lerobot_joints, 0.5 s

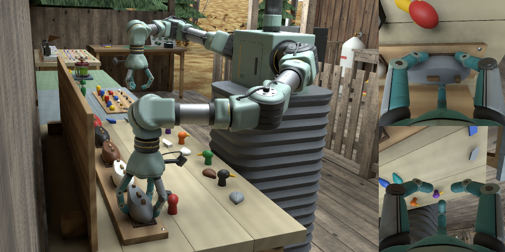R joints 113 65 -110 112 -114 106 -29, 431 -360 184, 0 0 -100, -77 -64 0, 39, tips 0 -27 132, 24 13 133, -23 14 133. L joints 72 44 -71 63 -138 106 102, 600 395 41, 3 -1 -100, -48 88 -2, 64, tips 0 38 146, 32 -20 146, -39 -22 146. Torso joints 403. Base. Camera 829 1242 507, -36 -89 -28, -93 36 4
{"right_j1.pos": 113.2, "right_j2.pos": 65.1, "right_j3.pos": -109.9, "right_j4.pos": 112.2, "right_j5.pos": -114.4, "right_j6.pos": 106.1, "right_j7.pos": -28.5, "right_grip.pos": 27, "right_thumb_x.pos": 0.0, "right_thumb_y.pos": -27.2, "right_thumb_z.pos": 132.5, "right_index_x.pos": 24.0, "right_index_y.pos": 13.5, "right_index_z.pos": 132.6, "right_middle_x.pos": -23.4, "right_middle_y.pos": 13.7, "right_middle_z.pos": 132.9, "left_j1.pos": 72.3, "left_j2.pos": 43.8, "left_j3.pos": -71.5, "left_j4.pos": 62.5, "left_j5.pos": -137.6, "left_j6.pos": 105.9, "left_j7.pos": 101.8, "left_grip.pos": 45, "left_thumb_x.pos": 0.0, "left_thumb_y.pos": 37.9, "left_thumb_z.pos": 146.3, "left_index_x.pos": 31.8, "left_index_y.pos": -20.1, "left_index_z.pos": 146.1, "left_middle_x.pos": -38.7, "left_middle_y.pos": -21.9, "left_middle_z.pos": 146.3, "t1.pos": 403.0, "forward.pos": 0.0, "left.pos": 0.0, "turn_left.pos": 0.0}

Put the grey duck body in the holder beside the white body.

{"right_j1.pos": 113.2, "right_j2.pos": 65.2, "right_j3.pos": -109.9, "right_j4.pos": 112.2, "right_j5.pos": -114.4, "right_j6.pos": 106.1, "right_j7.pos": -28.5, "right_grip.pos": 27, "right_thumb_x.pos": 0.0, "right_thumb_y.pos": -27.1, "right_thumb_z.pos": 132.8, "right_index_x.pos": 24.2, "right_index_y.pos": 13.4, "right_index_z.pos": 132.8, "right_middle_x.pos": -23.3, "right_middle_y.pos": 13.7, "right_middle_z.pos": 133.0, "left_j1.pos": 73.6, "left_j2.pos": 41.8, "left_j3.pos": -72.8, "left_j4.pos": 58.2, "left_j5.pos": -137.2, "left_j6.pos": 107.4, "left_j7.pos": 99.1, "left_grip.pos": 35, "left_thumb_x.pos": 0.0, "left_thumb_y.pos": 37.3, "left_thumb_z.pos": 146.1, "left_index_x.pos": 31.1, "left_index_y.pos": -19.7, "left_index_z.pos": 146.0, "left_middle_x.pos": -36.1, "left_middle_y.pos": -20.9, "left_middle_z.pos": 146.1, "t1.pos": 402.9, "forward.pos": 0.0, "left.pos": 0.0, "turn_left.pos": 0.0}
